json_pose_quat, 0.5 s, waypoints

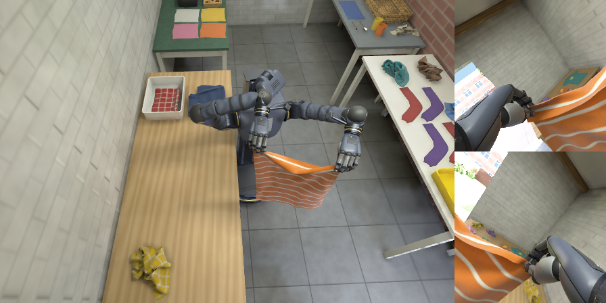R 461 -143 553, 47 -17 -86, 81 -30 51, 0, tips 19 48 121, 22 62 126, 4 59 126, -13 53 122, -28 54 109. L 603 136 553, 43 -26 -86, -74 45 -50, 0, tips 15 -53 123, 21 -68 125, 4 -66 125, -12 -59 121, -27 -65 109. Base. Camera 975 -388 1423, -52 10 -85, 20 98 -1
{"right": {"position": [0.461, -0.143, 0.553], "rotation": [0.214, 0.793, 0.549, 0.151], "gripper": 0.000, "thumb": [0.019, 0.048, 0.121], "index": [0.022, 0.062, 0.126], "middle": [0.004, 0.059, 0.126], "ring": [-0.013, 0.053, 0.122], "little": [-0.028, 0.054, 0.109]}, "left": {"position": [0.603, 0.136, 0.553], "rotation": [0.129, -0.472, 0.842, -0.227], "gripper": 0.000, "thumb": [0.015, -0.053, 0.123], "index": [0.021, -0.068, 0.125], "middle": [0.004, -0.066, 0.125], "ring": [-0.012, -0.059, 0.121], "little": [-0.027, -0.065, 0.109]}, "base": [0.000, 0.000, 0.000]}

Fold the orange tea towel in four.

{"right": {"position": [0.466, -0.145, 0.550], "rotation": [0.212, 0.794, 0.550, 0.149], "thumb": [0.018, 0.066, 0.111], "index": [0.020, 0.042, 0.119], "middle": [0.004, 0.049, 0.121]}, "left": {"position": [0.608, 0.134, 0.551], "rotation": [0.127, -0.473, 0.842, -0.226], "thumb": [0.019, -0.078, 0.109], "index": [0.021, -0.053, 0.121], "middle": [0.004, -0.058, 0.122]}, "base": [-0.003, 0.000, -0.088]}
